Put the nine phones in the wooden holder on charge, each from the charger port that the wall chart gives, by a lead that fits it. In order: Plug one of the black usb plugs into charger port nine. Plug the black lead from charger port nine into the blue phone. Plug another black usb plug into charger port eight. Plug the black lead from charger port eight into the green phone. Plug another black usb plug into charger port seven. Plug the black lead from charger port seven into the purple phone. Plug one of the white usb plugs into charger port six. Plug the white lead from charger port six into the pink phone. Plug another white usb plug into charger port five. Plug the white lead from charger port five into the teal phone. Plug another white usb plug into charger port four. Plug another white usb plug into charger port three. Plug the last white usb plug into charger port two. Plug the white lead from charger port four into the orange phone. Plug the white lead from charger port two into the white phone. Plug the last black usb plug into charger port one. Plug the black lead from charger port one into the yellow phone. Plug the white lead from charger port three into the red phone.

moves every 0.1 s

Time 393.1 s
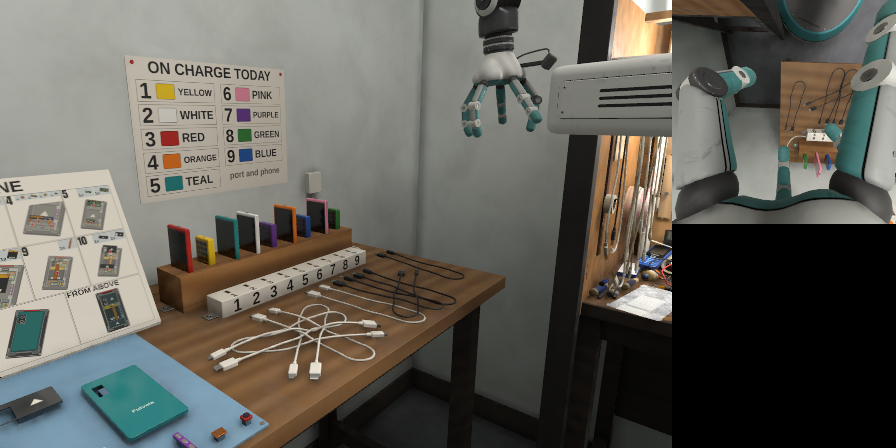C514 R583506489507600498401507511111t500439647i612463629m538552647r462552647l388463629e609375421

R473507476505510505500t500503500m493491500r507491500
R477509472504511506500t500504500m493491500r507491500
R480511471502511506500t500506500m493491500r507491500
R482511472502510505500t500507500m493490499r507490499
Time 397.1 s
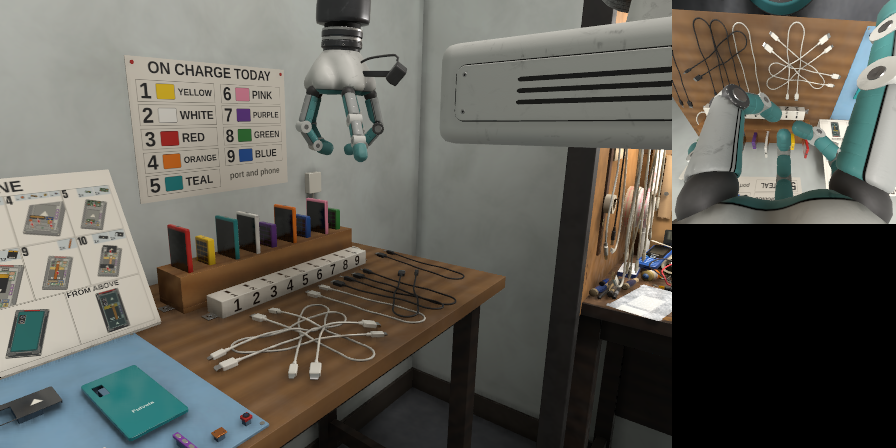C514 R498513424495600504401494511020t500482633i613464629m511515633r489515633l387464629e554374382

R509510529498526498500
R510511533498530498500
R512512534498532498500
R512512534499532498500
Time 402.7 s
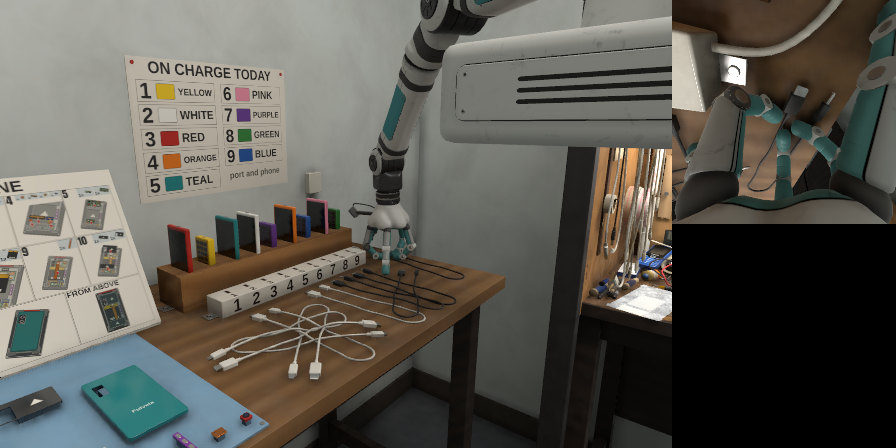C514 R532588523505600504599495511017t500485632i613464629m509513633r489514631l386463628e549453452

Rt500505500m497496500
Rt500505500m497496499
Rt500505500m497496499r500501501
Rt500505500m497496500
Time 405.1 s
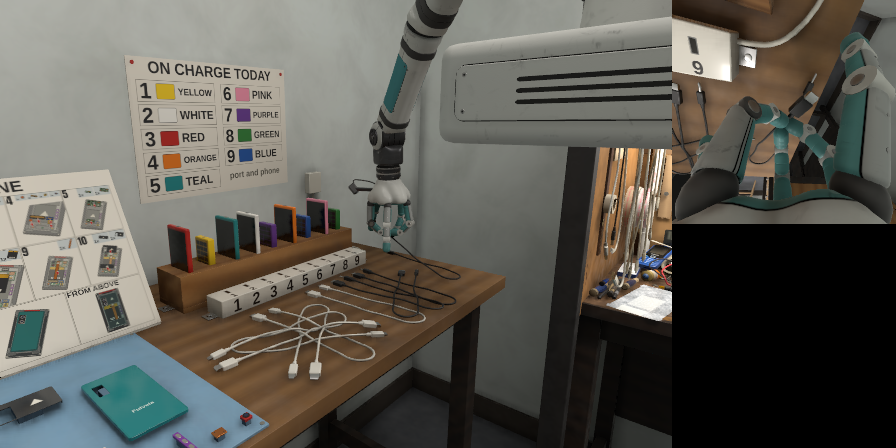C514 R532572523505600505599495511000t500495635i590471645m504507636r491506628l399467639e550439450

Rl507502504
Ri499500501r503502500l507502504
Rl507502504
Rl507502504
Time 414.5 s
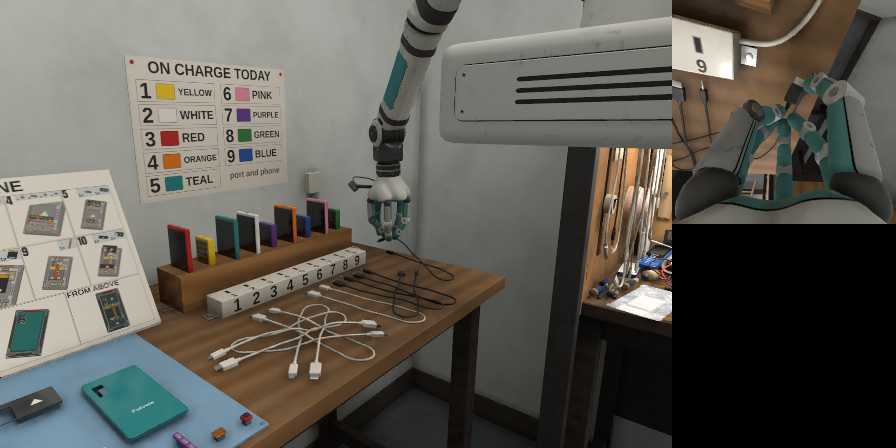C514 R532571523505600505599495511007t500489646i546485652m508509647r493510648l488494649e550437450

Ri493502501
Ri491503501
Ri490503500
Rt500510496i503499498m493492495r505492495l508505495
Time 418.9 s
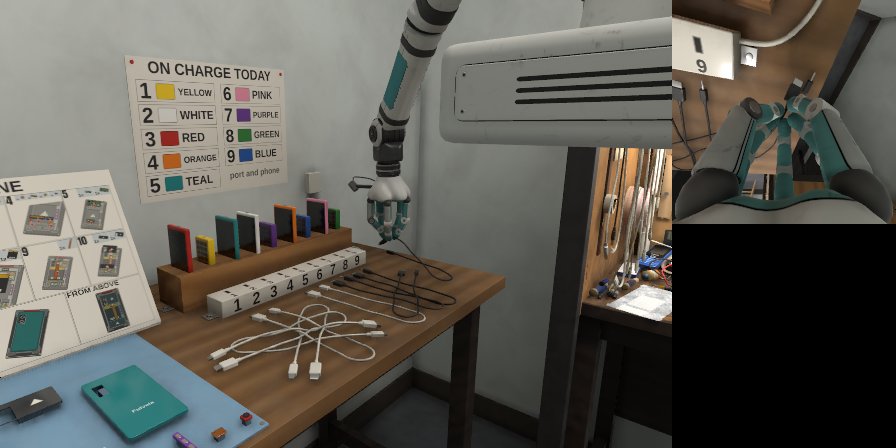C514 R532571523505600505599495511008t500487646i517494649m508509646r494509648l489494649e550437450

Ri491503497
hold
Ri494502498
hold
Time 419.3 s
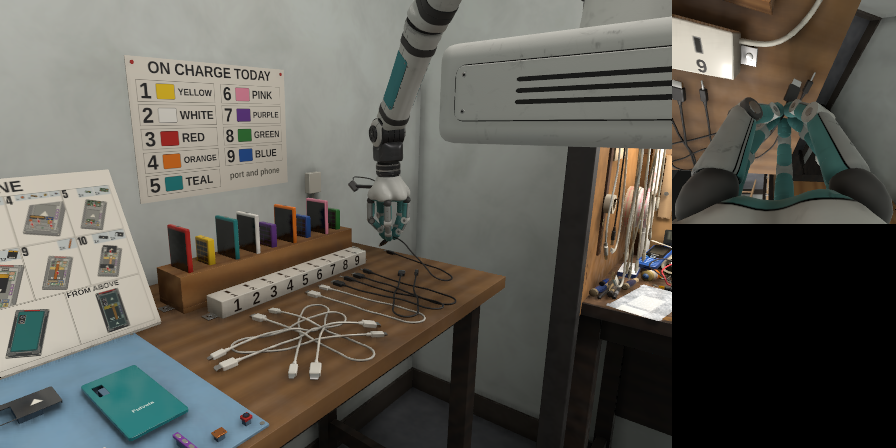C514 R532571523505600505599495511009t500487646i511496648m508510647r494509648l489494649e550437450

hold
Ri497501499
hold
hold
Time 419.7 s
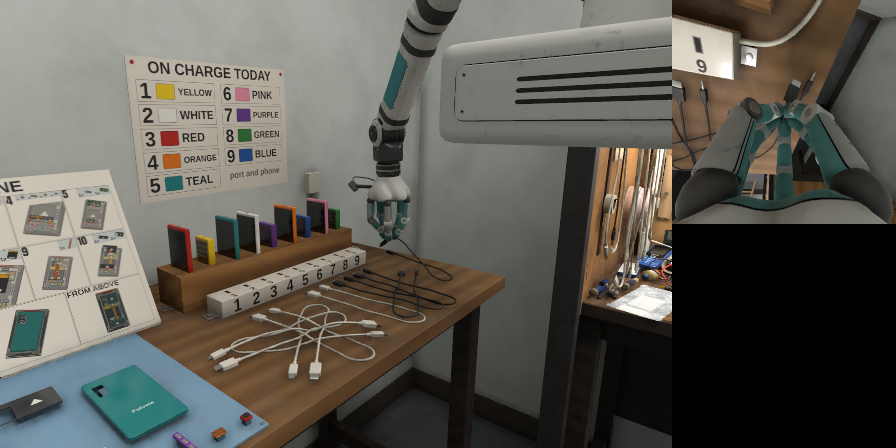C514 R532571523505600505599495511009t500487646i510496648m508510647r494509648l489494649e550437450

hold
hold
Rt500518491i489504493m492489492r507490493l511506493
Rt500519490i488504493r507489493l512506493
Rt500519489m492489492r507490493
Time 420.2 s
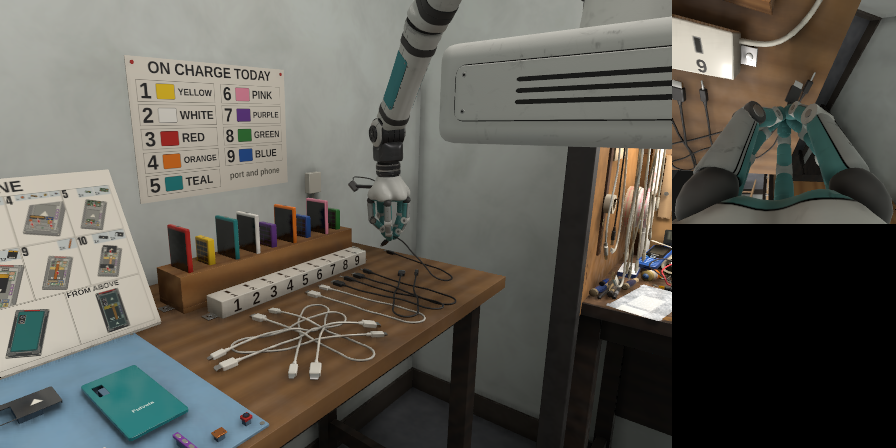C514 R532571523505600505599495511003t500493644i509498647m506509646r494508647l490496648e550437450

Rt500516490i488503493m492489492r507490493l512504493
hold
hold
hold
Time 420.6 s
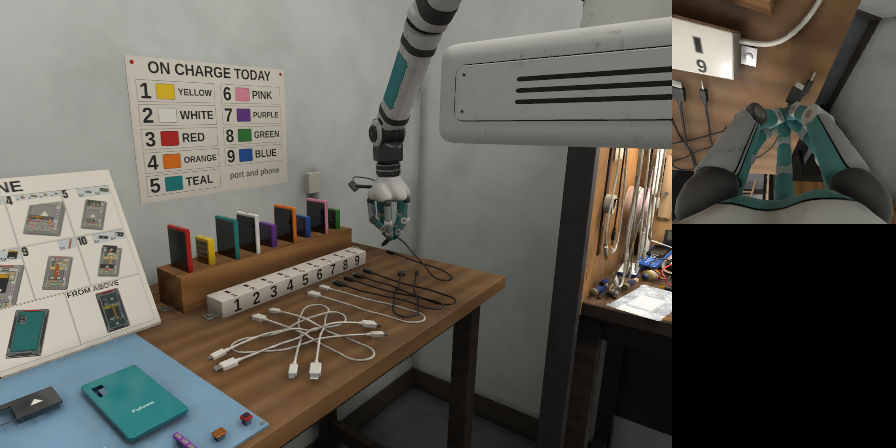C514 R532571523505600505599495511002t500494644i509499647m506509646r494509647l490497648e550437450

hold
hold
R503503495499494500500
R506508491498487501500
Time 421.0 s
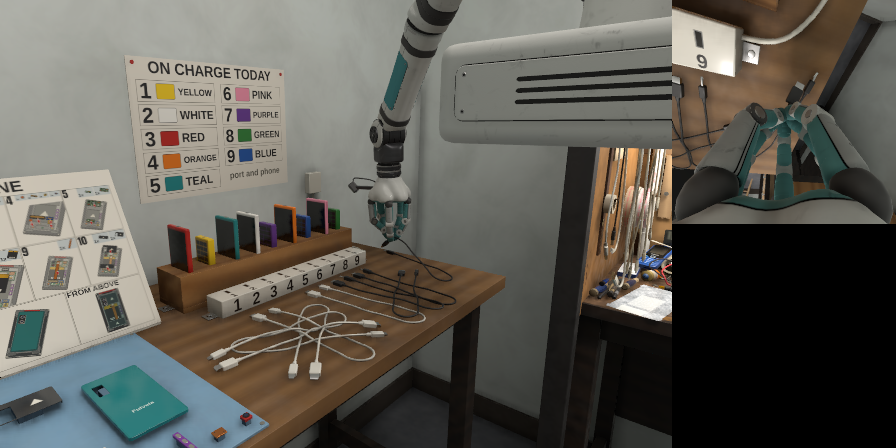C514 R533572522504600504598495517002t500494644i509499647m506509646r494509647l490497648e550437450

R508510489498485502500
R509509490498485502500
R508509490498484501500
R507510489498485501500
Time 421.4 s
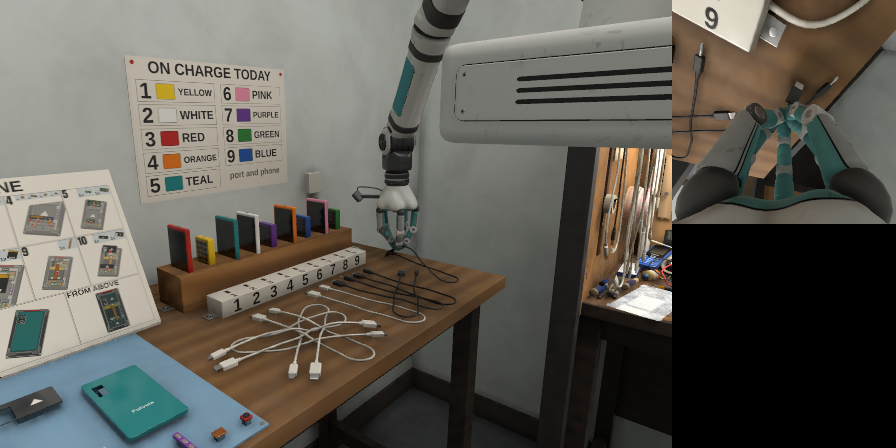C514 R536577518501600502592498539002t500495644i509499647m506509646r494509647l490497648e552438450

R507511489498488502500
R508512489499491501500
R508512489499495500500
R506509490
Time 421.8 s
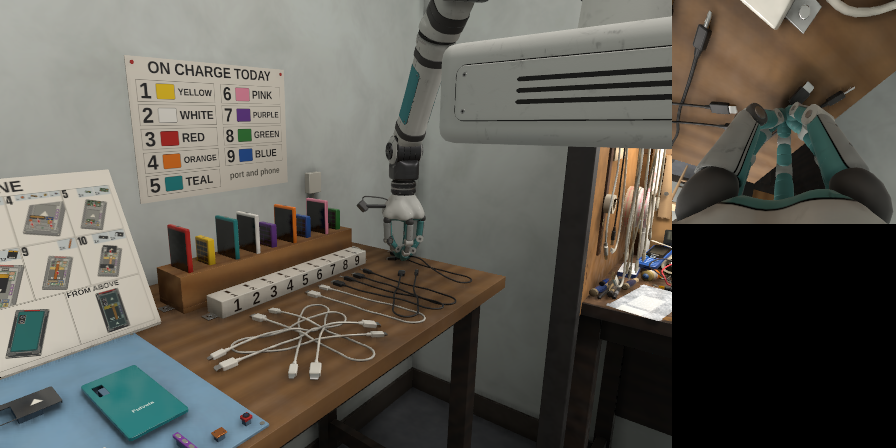C514 R539582514500600500587500549002t500495644i509500646m505510646r494509648l489497648e553440451

R504505494
R502502497500500500500i488501493l512503493
hold
hold
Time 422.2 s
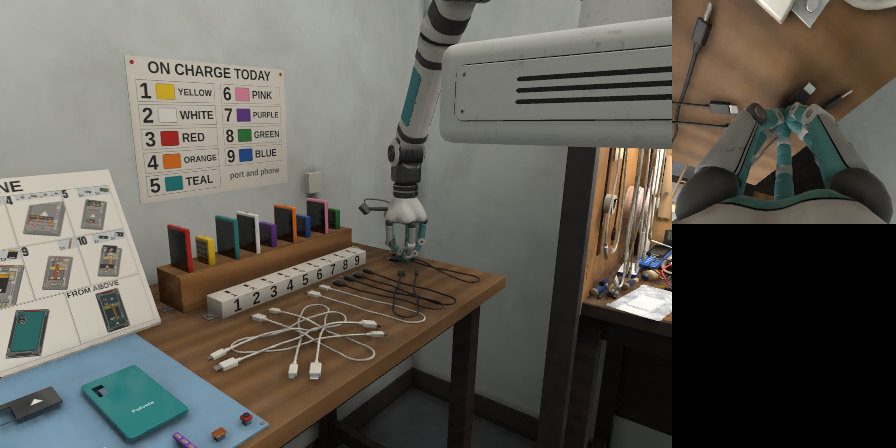C514 R539583513500600500587500549002t500495644i509500646m505510646r494509648l489497648e554440451

R500499499500500500500i488501493
hold
hold
hold
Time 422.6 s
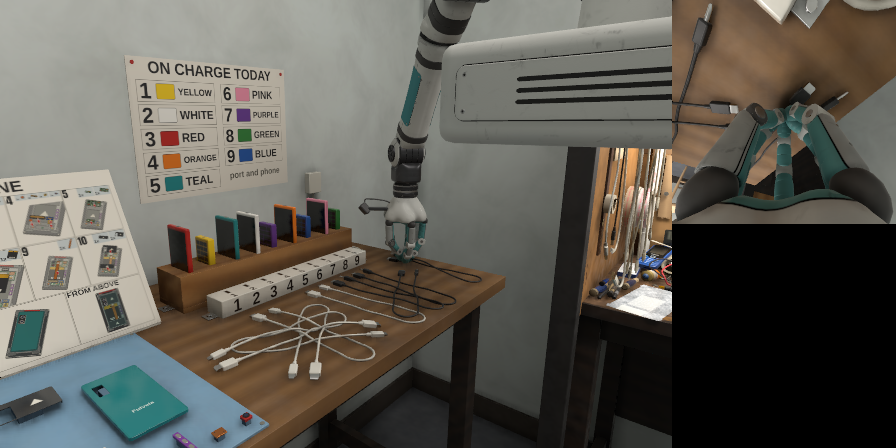C514 R539583513500600500587500549002t500495644i509500646m505510646r494509648l489497648e554440451

R501500499
hold
hold
hold
Rt500491500i505496501m505504501r496505501l494497501
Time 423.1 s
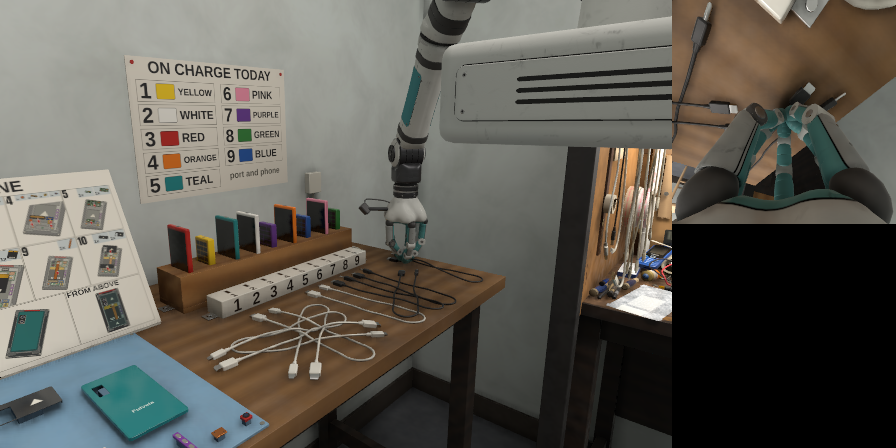C514 R540583513500600500587500549002t500495644i509500646m505510646r494509648l489497648e554440451

hold
Rt500491499i511494504m505504500r496505500l494498501
Rt500489500i514493506m505505500r495505500l493499500
Rt500487502i514494506m504505500r496505500l494498500
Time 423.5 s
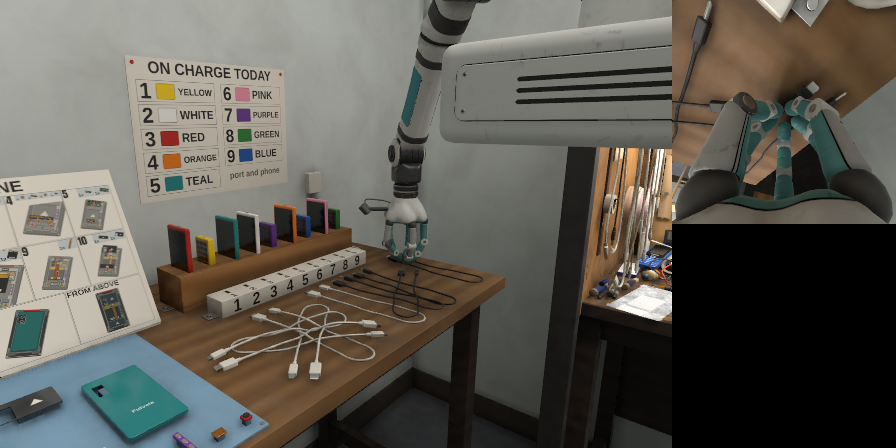C514 R540583513500600500587500549020t500483643i516495648m511515646r489515648l482494649e554440451

R500499499t500485503i514494505m504505500r496505500l494498500
Rt500483503i515494505m504505500r496505500l494498500
Ri515495505m504506500r496505500l494498500
Ri515496504m504506500r496505499l494498499
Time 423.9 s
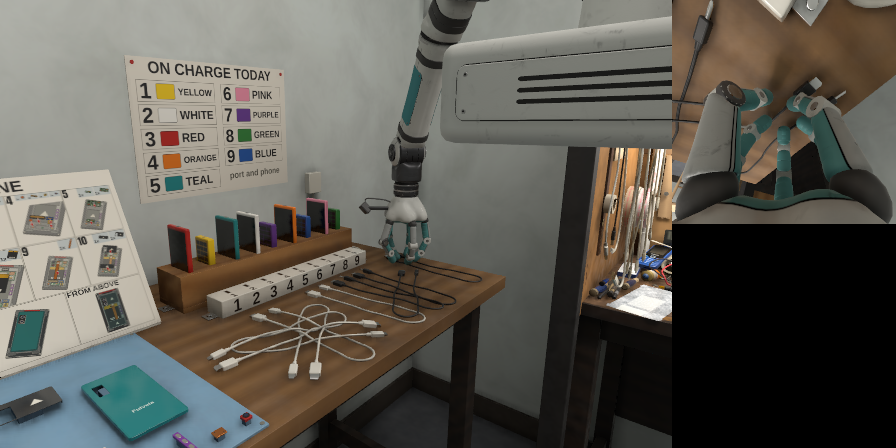C514 R540582513500600500587500549042t500464647i519493650m515521646r485521648l476492648e554439451

Ri515496504m505507500r496505499l494498499
Ri516497504m506508501r496505499l494498499
Ri516497504r496506500l494498499
Rr496506500l493498499
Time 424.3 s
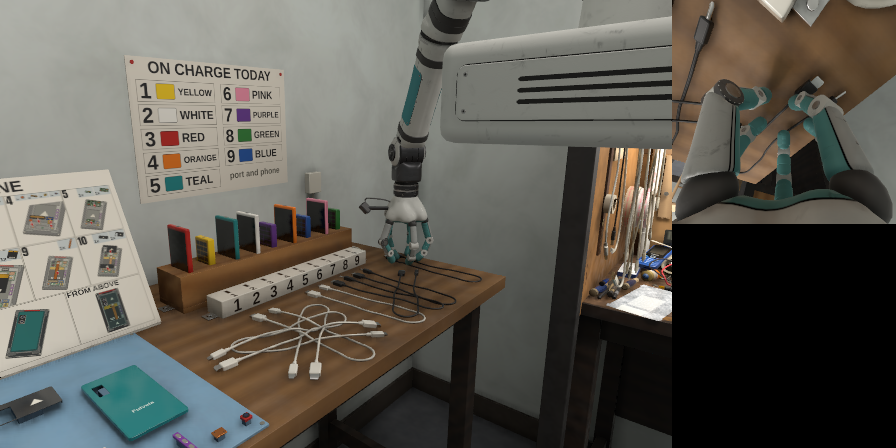C514 R540582513500600500587500549054t500463647i522493650m521529647r481526647l469490647e554439451

hold
Ri516497504
Ri515496504
hold
R500499500t500495497i549484502m503504497r497504497l461487503
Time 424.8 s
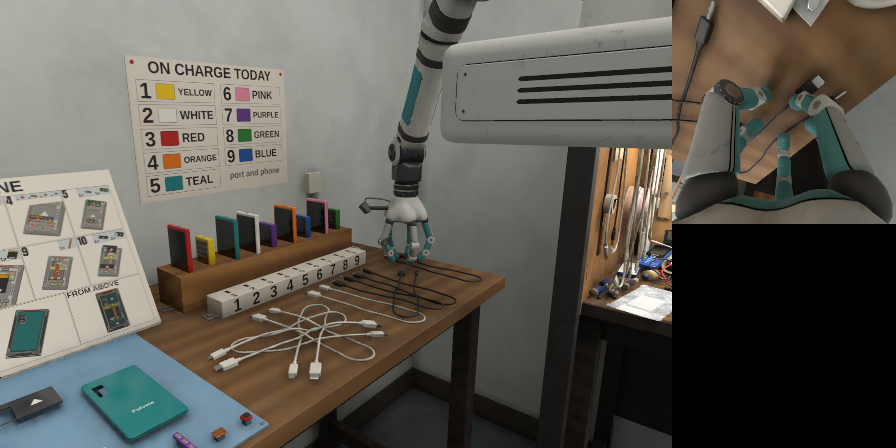C514 R540582513500600500587500549058t500463647i523493650m522530647r478530647l465489647e554439451

R500488500t500498493i590470479m501501493r499501493l422475483
R500476499t500503490m499498490r501498490
R500464500t500508489m496494489r504494489
R500461499t500510492m494493492r506493492l485495488
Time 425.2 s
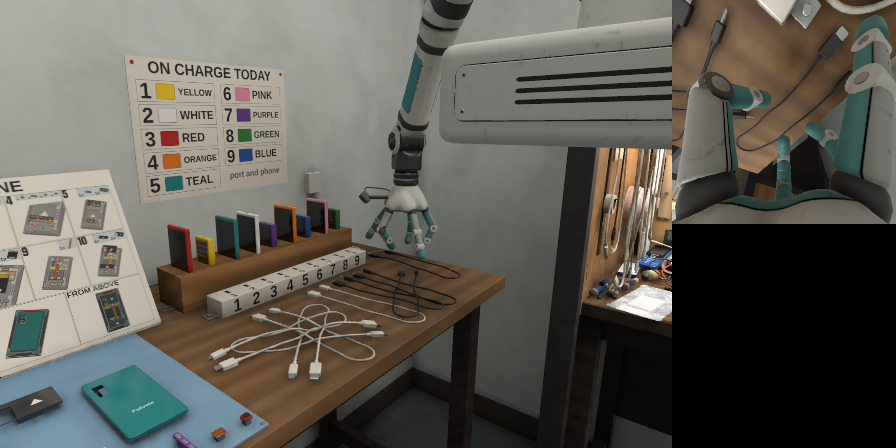C514 R540574513500600500587500549054t500465637i607465634m521528637r479528637l391465633e554432449

R501474499t500509496m494492496r506492496
Rm494492498r506492498
Ri501500499m494492499r506492499
Rt500502500m497495500r503495500
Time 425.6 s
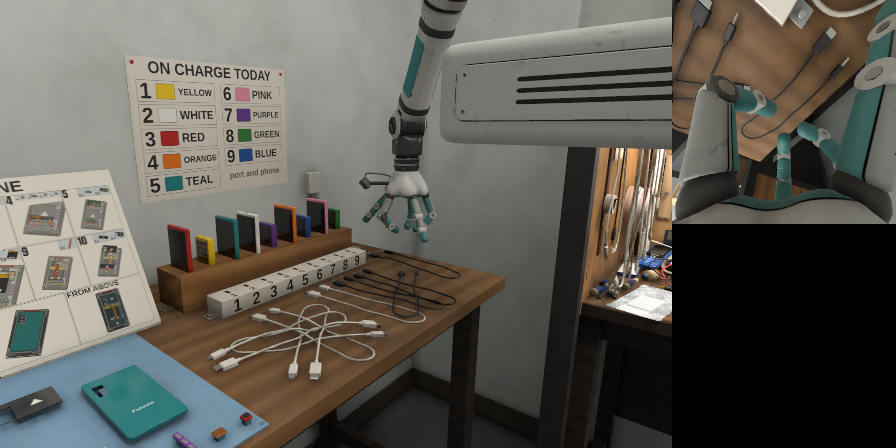C514 R540567513500600500587500549033t500474633i612463629m514519633r486519633l388464630e555427448

R500499499t500503500m497496500r503496500
Rt500504500m498497500
Rt500506500
Rt500506500
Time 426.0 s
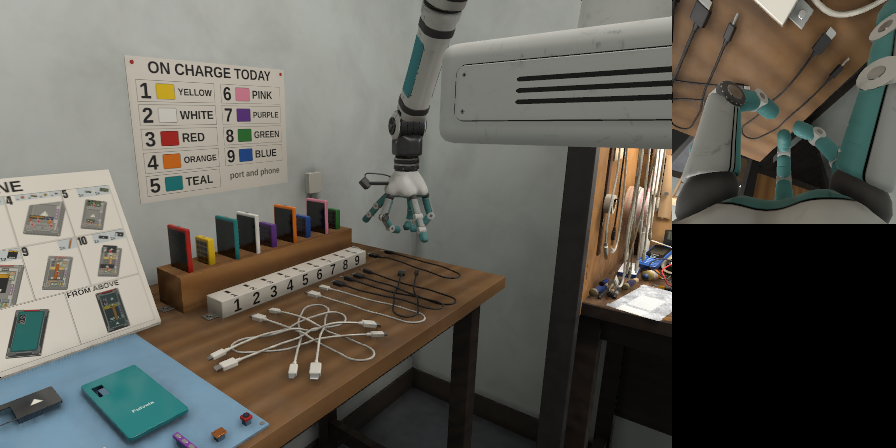C514 R540567513500600500587500549024t500478633i613463629m511515633r489515633l388464630e555427448

Rt500502499i499500501m499498499r502498499
Rt500504497i495502504m497496497r503495497l502500502
R500501499t500501500i501500500m500501500r500499500l499500499
R499511499500503500500i501500499m501501501r499501501
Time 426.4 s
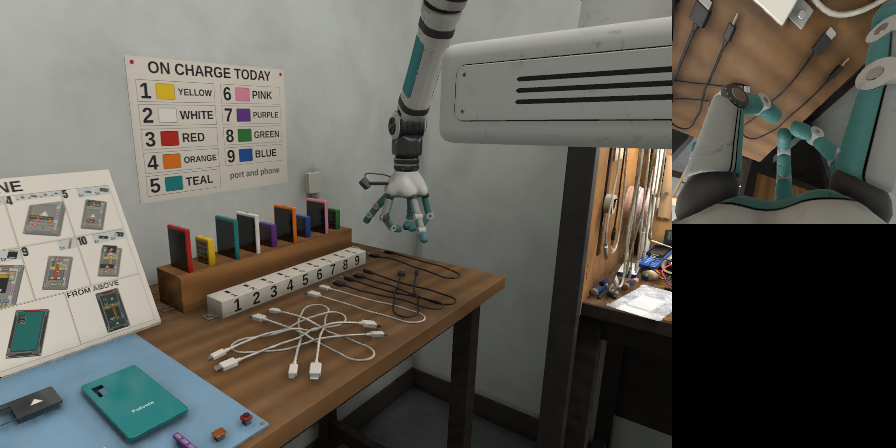C514 R540568513500600500587500549016t500483631i610464632m509512631r491512631l389464631e555427448

R499521499500506500500
R499525499500507500500m501501501
R499525499501506500500
R499525498501504500500
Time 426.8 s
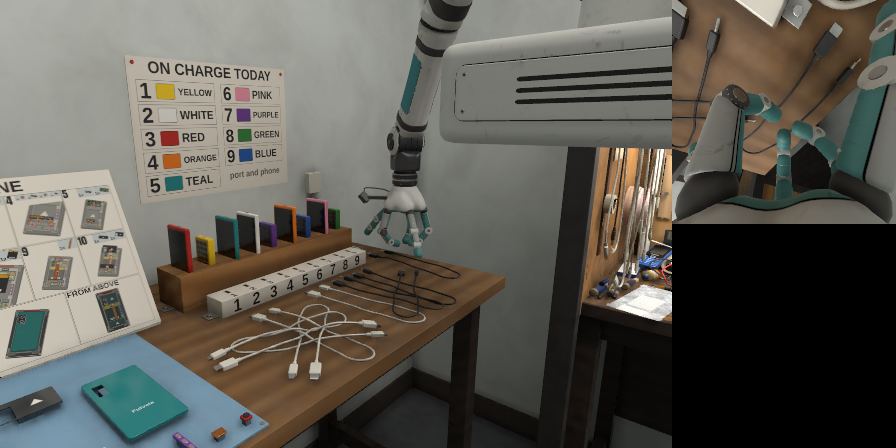C514 R539578513500600500591500541020t500482633i612464629m511514633r489514633l387464629e554436450

R500524499
R500520499500500500500
R501516499
R500510499
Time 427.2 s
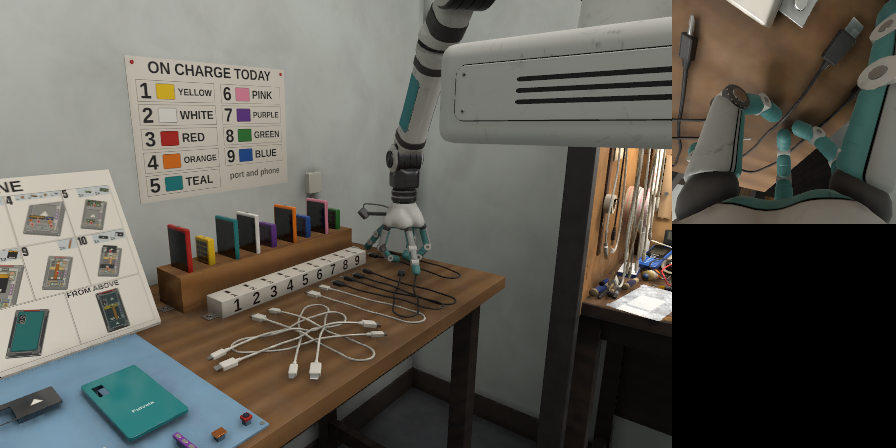C514 R539587513500600500592500540020t500482633i612464629m511514633r489514633l387464629e553444452

R501507499
hold
hold
hold
Rt500504500m498497500r503497500
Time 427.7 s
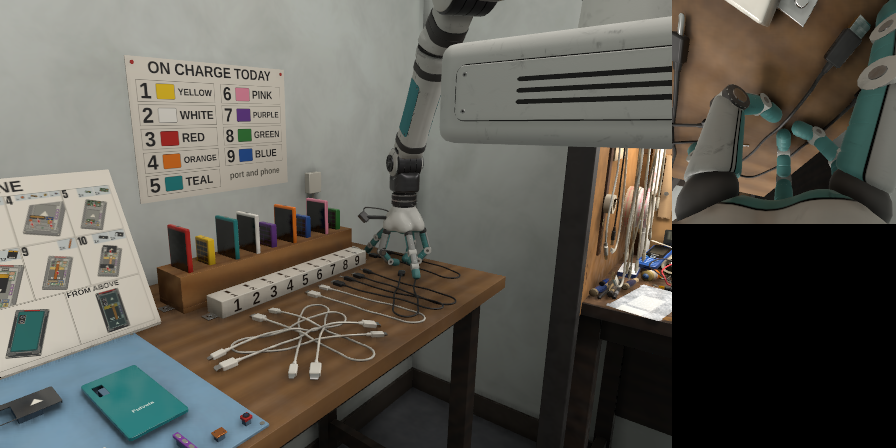C514 R539588513500600500592500540019t500482632i612464629m511514632r489514632l387464629e553445452

Rt500505500m497496500
Rr503496500
Rt500504500m497496500r503496500
Rt500504501m497497501
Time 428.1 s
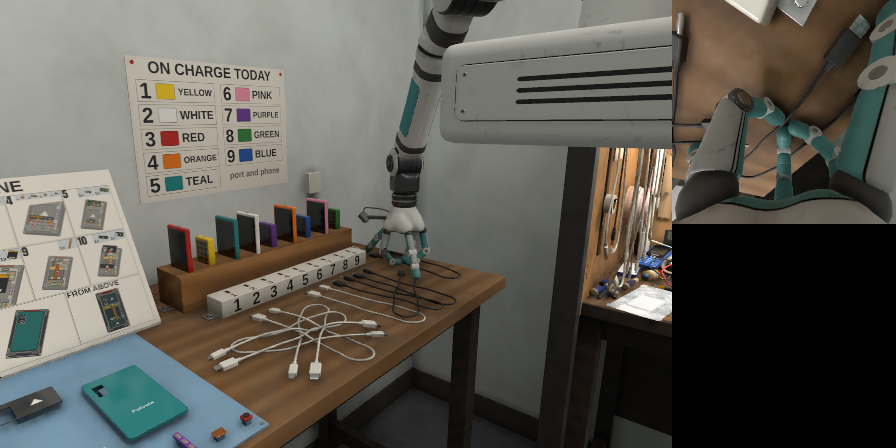C514 R539589513500600500592500540009t500488632i612464629m508510632r492510632l387464629e553445452

Rt500504501m497497501r503497501
R500501498t500504500m497497500r503497500
Rt500505500m497496500r504496500
Rt500505500m496495502r504496501
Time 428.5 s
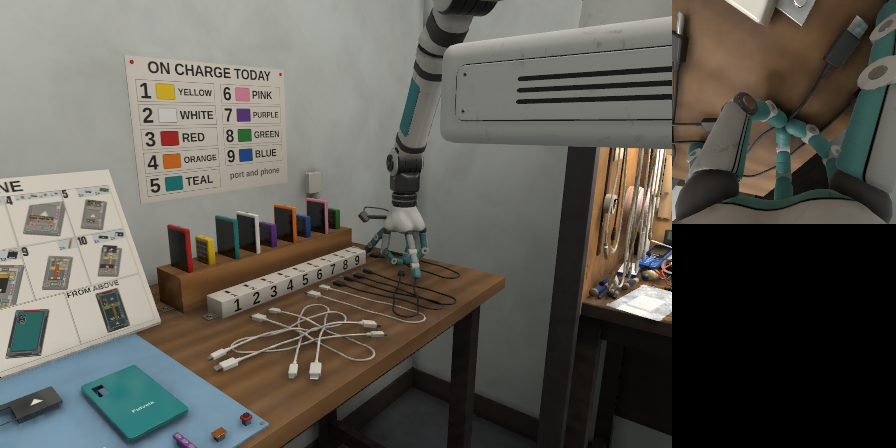C514 R539588513500600500592500540003t500492633i612464629m506507633r493508633l387464629e553445452

Rt500503500m495495502r505495501
Rt500500499m496496500r502499499
Rt500509492i498501502m494493493r506493492l503501503
Rt500516486i495501504m491489488r510489487l506502505
